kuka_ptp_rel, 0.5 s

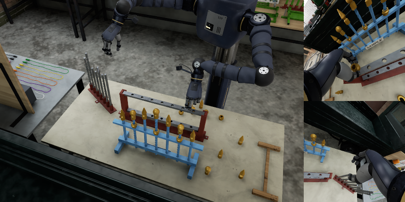R joints 97 46 -79 84 -110 77 -141, 661 -261 491, 0 0 -100, 100 0 0, 40, tips 15 20 125, 24 74 126, 6 74 125, -10 40 66, -21 39 59. L joints 73 36 -94 115 36 -94 108, 508 139 249, 0 0 -100, -89 -45 0, 24, tips 15 -27 124, 24 -65 125, 6 -67 125, -10 -42 56, -22 -42 51. Torso joints 850. Base. Camera 1343 652 1252, -51 -48 -71, -68 73 -1

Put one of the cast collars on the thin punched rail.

R: PTP_REL {A1 -0.03, A2 0.02, A3 0.01, A4 -0.07, A5 0.02, A6 -0.05, A7 -0.07}
R: GRIP(40.2)
L: PTP_REL {A1 -1.29, A2 -5.13, A3 -0.73, A4 -4.20, A5 -1.12, A6 0.83, A7 -0.03}
L: GRIP(9.7)
